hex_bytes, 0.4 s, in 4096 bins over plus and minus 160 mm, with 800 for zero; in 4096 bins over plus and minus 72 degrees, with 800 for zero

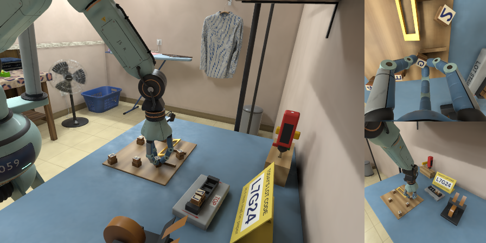R -57 403 607, 6 100 4, 51 0 -86, 18, tips 0 -27 147, 10 6 148, -10 6 147. Base. Camera 442, 2 40 92, 100 -5 0

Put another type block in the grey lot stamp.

80080080B800800800FFA8008787E77CE7C37EC8207CD80C800800800
